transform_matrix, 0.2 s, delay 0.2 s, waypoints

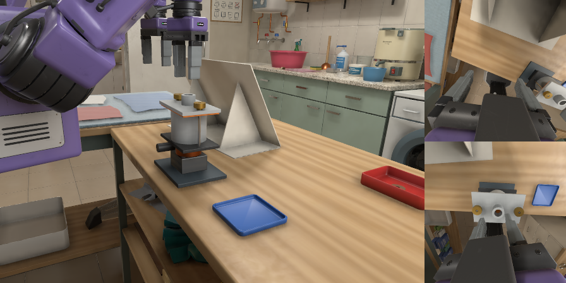R 409 -109 250, 0 0 -100, -1 -100 0, 44. L 490 145 259, 0 0 -100, 0 -100 0, 94. Base. Camera -65 -711 328, 65 70 -31, 74 -68 2
right matrix: 1.000 -0.009 0.000 0.409 -0.009 -1.000 -0.005 -0.109 0.000 0.005 -1.000 0.250; gripper: 0.044
left matrix: 1.000 0.000 0.001 0.490 0.000 -1.000 0.001 0.145 0.001 -0.001 -1.000 0.259; gripper: 0.094
base: 0.000 0.000 0.000

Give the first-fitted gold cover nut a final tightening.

right matrix: 0.556 0.831 -0.002 0.421 0.831 -0.556 0.002 -0.062 0.001 -0.002 -1.000 0.222
left matrix: 1.000 0.000 0.000 0.490 0.000 -1.000 0.000 0.145 0.000 0.000 -1.000 0.259
base: 0.000 0.000 0.001
